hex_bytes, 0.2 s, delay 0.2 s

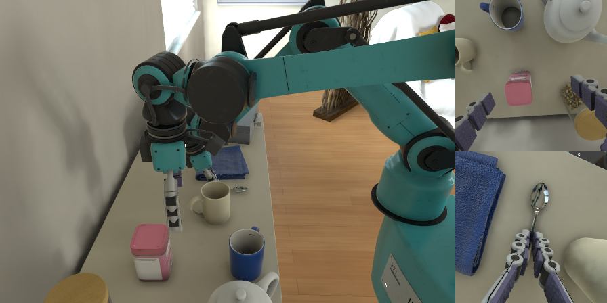R -35 656 808, 34 94 4, 13 0 -99, 6. L -100 434 480, 0 100 0, 10 0 -99, 116. Camera 677, 0 54 84, 100 1 0

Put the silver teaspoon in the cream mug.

8768036AE7F67C77BFFFF7F67EE8077FB806801000
